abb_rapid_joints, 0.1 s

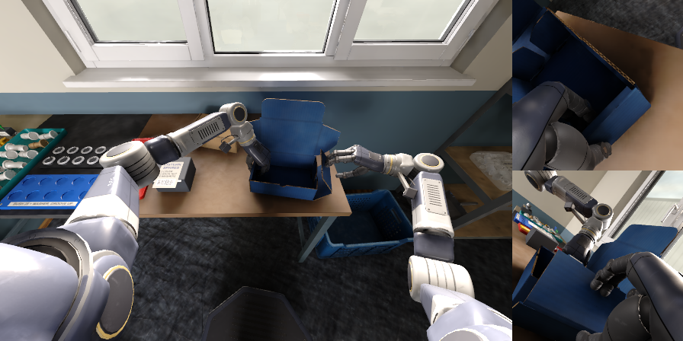R joints 39 48 -34 54 106 -94 -85, 550 -178 101, 10 69 -72, 11 71 69, 51, tips 15 14 124, 24 80 125, 6 80 125, -10 40 66, -22 39 60. L joints 24 74 -81 57 99 -80 -73, 547 93 31, 3 15 -99, 22 96 16, 3, tips 15 -35 124, 20 -55 124, 3 -52 122, -10 -44 55, -22 -42 51. Torso joints 499. Base. Head 10 50. Camera 109 13 576, 63 11 -77, 17 -99 0
T_ROB_R: MoveAbsJ [38.7,47.7,-34.0,53.9,105.8,-94.1,-84.9], vmax, fine, tool0;
T_ROB_R: g_MoveTo 51.3;
T_ROB_R: Set_thumb [14.9,13.7,124.3];
T_ROB_R: Set_index [23.6,79.9,125.4];
T_ROB_R: Set_middle [6.4,80.1,125.2];
T_ROB_R: Set_ring [-10.2,40.4,66.4];
T_ROB_R: Set_little [-21.6,39.1,59.6];
T_ROB_L: MoveAbsJ [23.9,74.3,-81.3,57.5,98.9,-79.9,-72.8], vmax, fine, tool0;
T_ROB_L: g_MoveTo 3.1;
T_ROB_L: Set_thumb [14.6,-35.5,124.1];
T_ROB_L: Set_index [19.7,-55.1,123.6];
T_ROB_L: Set_middle [2.8,-52.0,122.1];
T_ROB_L: Set_ring [-10.3,-43.6,55.0];
T_ROB_L: Set_little [-22.5,-41.7,50.9];
Set_torso [499.3];
Set_base [0.0,0.0,0.0];
Set_head [9.9,50.1];

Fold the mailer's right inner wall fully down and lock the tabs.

T_ROB_R: MoveAbsJ [37.5,46.2,-36.0,57.1,106.1,-90.4,-83.5], vmax, fine, tool0;
T_ROB_R: Set_thumb [15.1,14.1,124.4];
T_ROB_R: Set_index [23.6,80.0,125.4];
T_ROB_R: Set_middle [6.4,80.2,125.1];
T_ROB_R: Set_ring [-10.2,40.5,66.5];
T_ROB_R: Set_little [-21.2,38.8,59.8];
T_ROB_L: MoveAbsJ [24.0,74.0,-81.3,57.4,98.9,-79.5,-73.1], vmax, fine, tool0;
T_ROB_L: g_MoveTo 0.4;
T_ROB_L: Set_thumb [12.6,-74.2,102.2];
T_ROB_L: Set_index [19.8,-39.4,116.4];
T_ROB_L: Set_middle [5.6,-44.2,118.3];
T_ROB_L: Set_ring [-10.1,-42.8,55.6];
T_ROB_L: Set_little [-21.5,-41.7,51.2];
Set_base [0.1,0.0,0.0];
Set_head [9.8,50.1];
